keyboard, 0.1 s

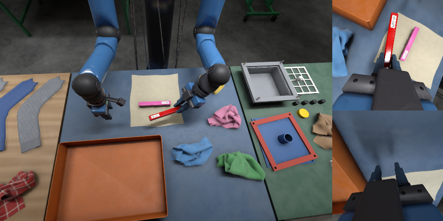R -222 632 249, 0 100 0, -8 0 100, 40. L 90 599 265, -51 84 -20, -36 0 93, 21. Base. Camera 704, 5 92 39, 100 -6 0

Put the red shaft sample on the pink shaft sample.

L> a9 f3 w13 e4 x21
